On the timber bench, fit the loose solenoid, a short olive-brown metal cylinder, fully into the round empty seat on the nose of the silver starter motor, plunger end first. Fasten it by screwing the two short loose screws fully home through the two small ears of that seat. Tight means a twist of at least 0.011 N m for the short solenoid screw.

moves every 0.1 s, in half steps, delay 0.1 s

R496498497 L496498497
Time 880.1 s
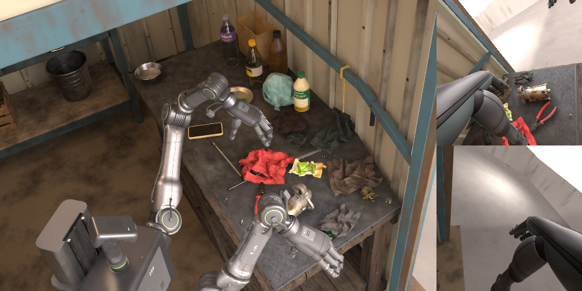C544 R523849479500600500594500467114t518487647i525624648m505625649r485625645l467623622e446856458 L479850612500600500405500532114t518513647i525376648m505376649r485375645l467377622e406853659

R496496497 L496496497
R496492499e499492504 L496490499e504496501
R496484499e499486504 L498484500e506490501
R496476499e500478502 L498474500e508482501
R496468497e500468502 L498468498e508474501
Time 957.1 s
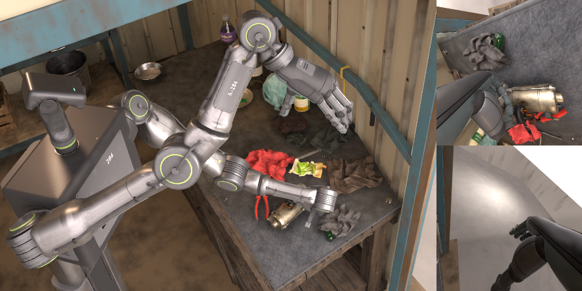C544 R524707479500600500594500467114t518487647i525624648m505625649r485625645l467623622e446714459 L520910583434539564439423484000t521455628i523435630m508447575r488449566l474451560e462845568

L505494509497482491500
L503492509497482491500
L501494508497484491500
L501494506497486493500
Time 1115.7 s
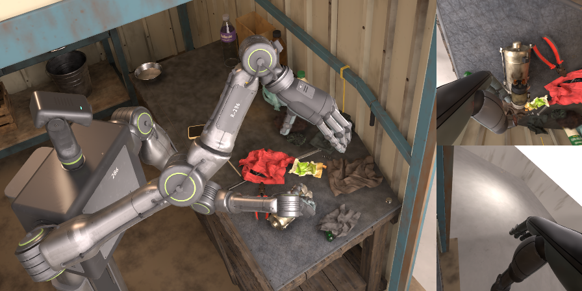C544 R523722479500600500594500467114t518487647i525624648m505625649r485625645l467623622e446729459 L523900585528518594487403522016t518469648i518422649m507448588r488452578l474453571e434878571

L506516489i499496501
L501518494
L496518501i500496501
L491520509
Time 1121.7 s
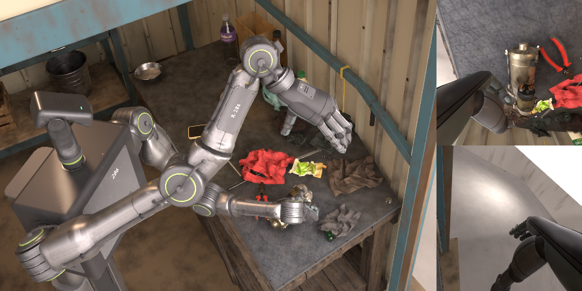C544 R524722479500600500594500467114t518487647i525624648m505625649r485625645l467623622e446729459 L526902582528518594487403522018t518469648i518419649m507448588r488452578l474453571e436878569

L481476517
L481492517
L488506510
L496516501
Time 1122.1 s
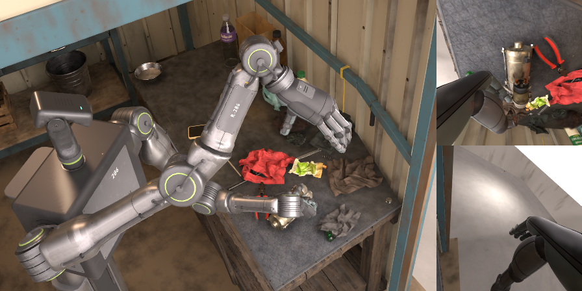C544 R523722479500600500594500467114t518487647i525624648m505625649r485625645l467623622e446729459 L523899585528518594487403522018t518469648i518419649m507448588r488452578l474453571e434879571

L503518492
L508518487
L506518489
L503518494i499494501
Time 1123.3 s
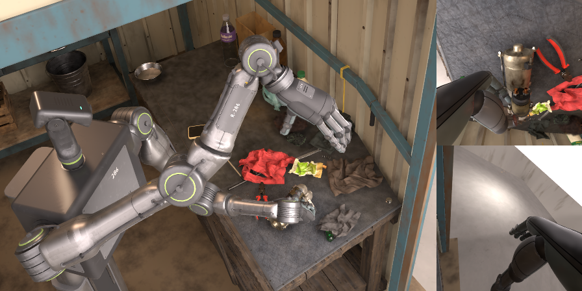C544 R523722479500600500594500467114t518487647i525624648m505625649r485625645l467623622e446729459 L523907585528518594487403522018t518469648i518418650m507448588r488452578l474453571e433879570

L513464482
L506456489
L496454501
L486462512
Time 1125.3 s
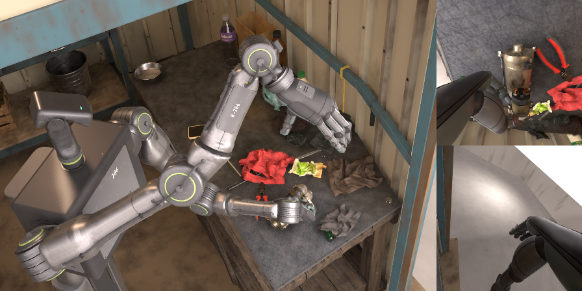C544 R523722479500600500594500467114t518487647i525624648m505625649r485625645l467623622e446729459 L523907585528518594487403522018t518469648i518419649m507448588r488452578l474453571e433879570

L513462482
L508454489
L496454501
L486462512
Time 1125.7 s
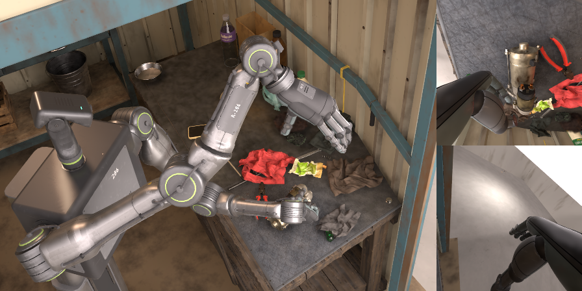C544 R524722479500600500594500467114t518487647i525624648m505625649r485625645l467623622e446729459 L526902583528518594487403522018t518469648i518419649m507448588r488452578l474453571e436878569

L481476517
L481492517
L488508510
L496516501
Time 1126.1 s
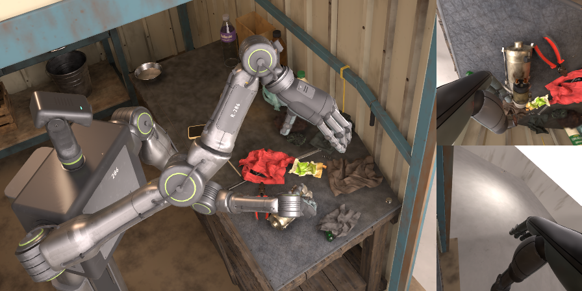C544 R523722479500600500594500467114t518487647i525624648m505625649r485625645l467623622e446729459 L523898585528518594487403522018t518469648i518419649m507448588r488452578l474453571e434878571

L503518492
L508516487
L506518489i499496501
L501518492i499494502
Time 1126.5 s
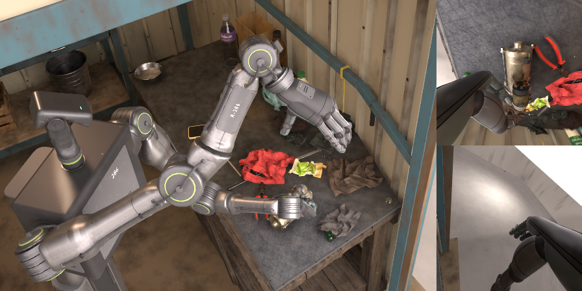C544 R523722479500600500594500467114t518487647i525624648m505625649r485625645l467623622e446729459 L524901584528518594487403522016t518469648i518423648m507448588r488452578l474453571e435878570

L496520501i499494502
L491518507
L486518512
L486514510i500501499
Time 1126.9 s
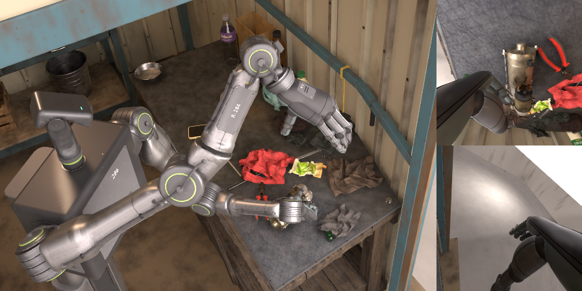C544 R524722479500600500594500467114t518487647i525624648m505625649r485625645l467623622e446729459 L524905585528518594487403522019t518469648i518417650m507448588r488452578l474453571e433879570

L493510503i500502499
L503504492
L511492483
L515480480
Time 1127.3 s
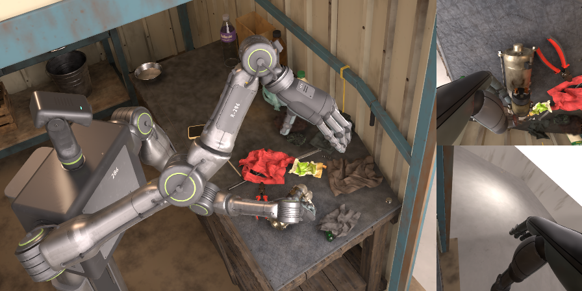C544 R523722479500600500594500467114t518487647i525624648m505625649r485625645l467623622e446729459 L524907585528518594487403522018t518469648i518419649m507448588r488452578l474453571e433879570

L511480483
L505484491
hold
hold
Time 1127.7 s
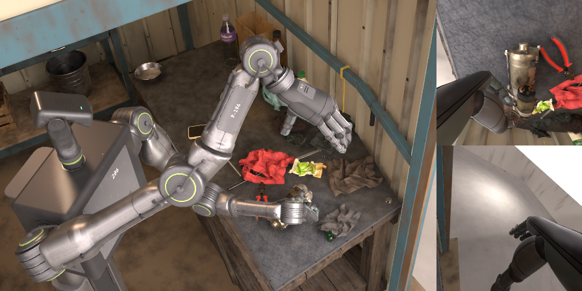C544 R524722479500600500594500467114t518487647i525624648m505625649r485625645l467623622e446729459 L526904583528518594487403522018t518469648i518419649m507448588r488452578l474453571e435878569

hold
hold
L498482498
L498468498
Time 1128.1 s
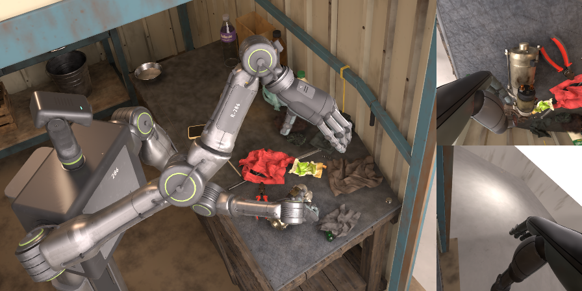C544 R524722479500600500594500467114t518487647i525624648m505625649r485625645l467623622e446729459 L526904583528518594487403522018t518469648i518419649m507448588r488452578l474453571e436878569

L493458503
L486462510
L481476517
L481492519
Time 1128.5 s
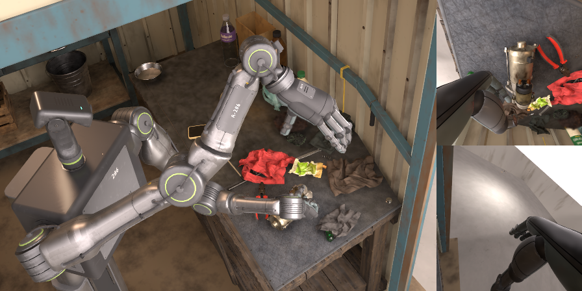C544 R524722479500600500594500467114t518487647i525624648m505625649r485625645l467623622e446729459 L524898584528518594487403522018t518469648i518419649m507448588r488452578l474453571e435878570

L488508512
L496516499
L503518490
L508516487
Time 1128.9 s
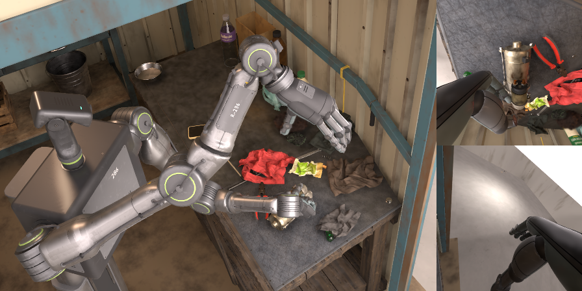C544 R523722479500600500594500467114t518487647i525624648m505625649r485625645l467623622e446729459 L523900585528518594487403522016t518469648i518423648m507448588r488452578l474453571e434878571

L506516489
L501518494i499495501
L496520501i499495501
L491520507i499496501
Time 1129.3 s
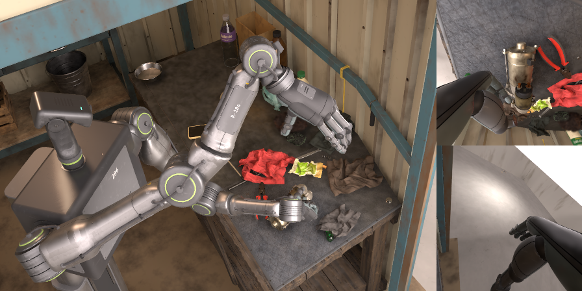C544 R524722479500600500594500467114t518487647i525624648m505625649r485625645l467623622e446729459 L525903584528518594487403522018t518469648i518420649m507448588r488452578l474453571e435878570

L486518510
L486514510i500499500
L493510503i500501499
L503504494i500502499
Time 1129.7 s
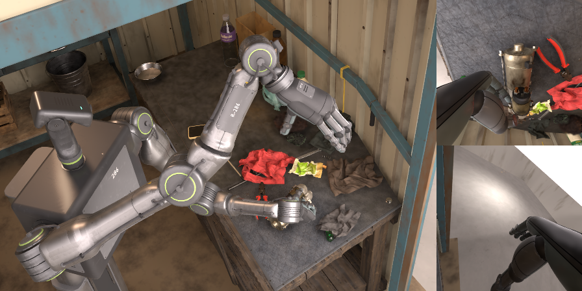C544 R523722479500600500594500467114t518487647i525624648m505625649r485625645l467623622e446729459 L523907586528518594487403522018t518469648i518418649m507448588r488452578l474453571e432879571

L511492483
L515478480
L513464482
L508454489
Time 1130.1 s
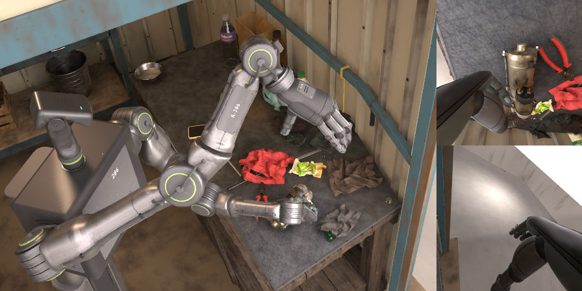C544 R524722479500600500594500467114t518487647i525624648m505625649r485625645l467623622e446729459 L525905583528518594487403522018t518469648i518419649m507448588r488452578l474453571e435878569

L496454501
L486462512
L481476517
L481492517
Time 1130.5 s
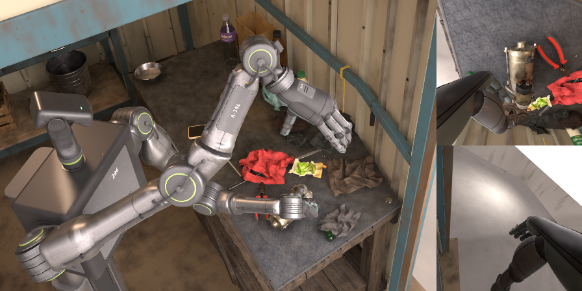C544 R523722479500600500594500467114t518487647i525624648m505625649r485625645l467623622e446729459 L524898584528518594487403523018t518469648i518419649m507448588r488452578l474453571e435878570

L488506510
L496516501
L503518492
L508516487
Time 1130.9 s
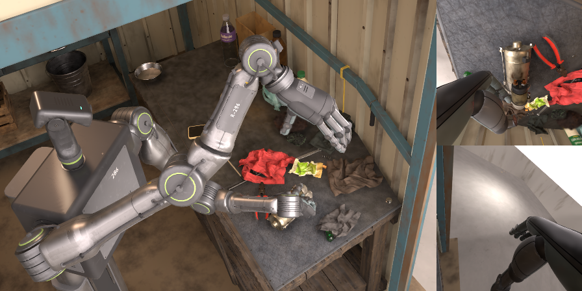C544 R523722479500600500594500467114t518487647i525624648m505625649r485625645l467623622e446729459 L524900585528518594487403522016t518469648i518423648m507448588r488452578l474453571e434878571

L506518489i500496501
L501518494i500495501
L496520501i500495501
L489518506
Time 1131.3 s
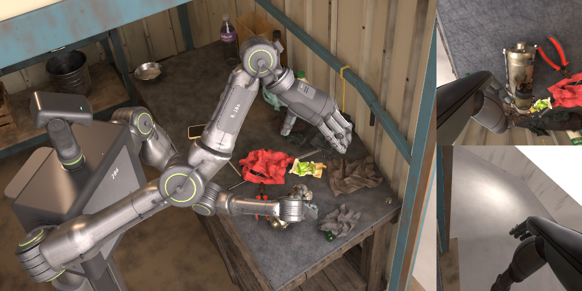C544 R524722479500600500594500467114t518487647i525624648m505625649r485625645l467623622e446729459 L525904584528518594487403522018t518469648i518419649m507448588r488452578l474453571e435878570

L486516510i499498501
L486514510
L493510503i500501500
L503506494i500502499
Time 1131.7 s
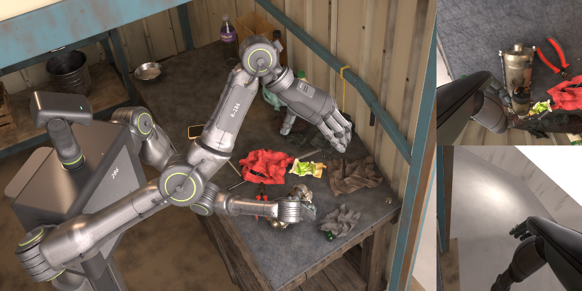C544 R523722479500600500594500467114t518487647i525624648m505625649r485625645l467623622e446729459 L523906586528518594487403522019t518469648i518417650m507448588r488452578l474453571e433879571

L513492484i500502499
L515478480
L513464482
L506454489
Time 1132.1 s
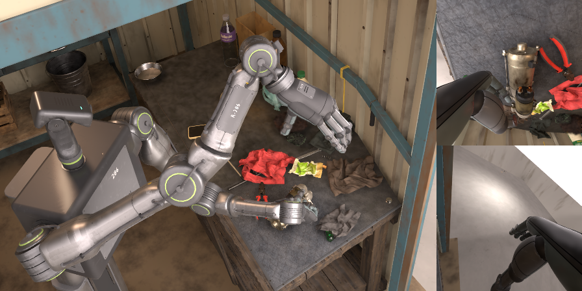C544 R524722479500600500594500467114t518487647i525624648m505625649r485625645l467623622e446729459 L525905583528518594487403522018t518469648i518419649m507448588r488452578l474453571e435878569

L496454501
L486462512
L481476517
L481492517
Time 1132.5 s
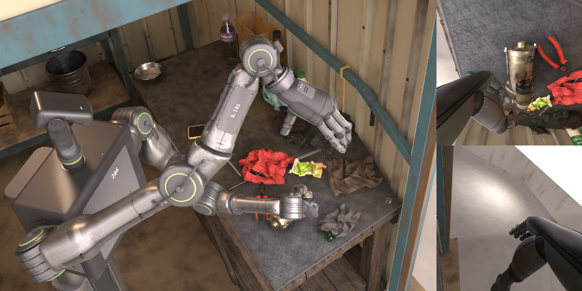C544 R523722479500600500594500467114t518487647i525624648m505625649r485625645l467623622e446729459 L524898584528518594487403523018t518469648i518419649m507448588r488452578l474453571e435878571

L488506510
L496516499
L505518493
L508516487
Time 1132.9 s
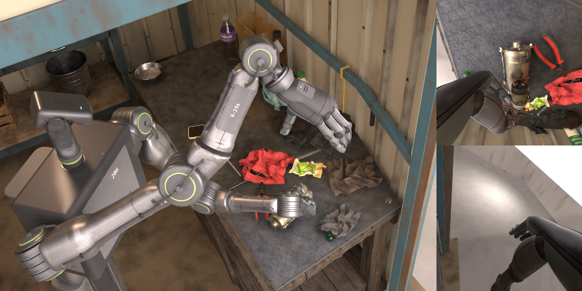C544 R523722479500600500594500467114t518487647i525624648m505625649r485625645l467623622e446729459 L524900585528518594487403522016t518469648i518423648m507448588r488452578l474453571e434878571

L506516489
L501518494i499495501
L496520501i499496501
L491520507i500497501
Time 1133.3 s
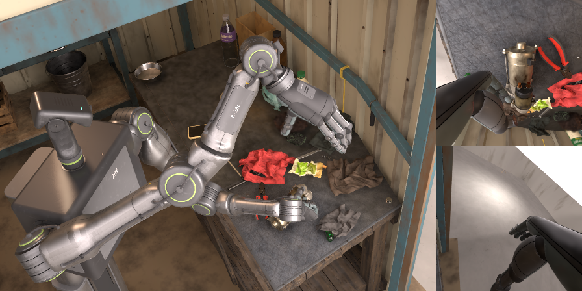C544 R524722479500600500594500467114t518487647i525624648m505625649r485625645l467623622e446729459 L525903584528518594487403522018t518469648i518419649m507448588r488452578l474453571e435878570

L486518510i500498501
L486514510
L493510503i500501500
L501504494i500502499
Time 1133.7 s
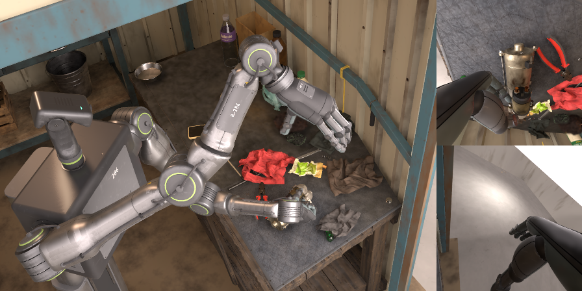C544 R523722479500600500594500467114t518487647i525624648m505625649r485625645l467623622e446729459 L523907586528518594487403522019t518469648i518417650m507448588r488452578l474453571e433879571

L510492485
L515478480
L513464482
L508454489
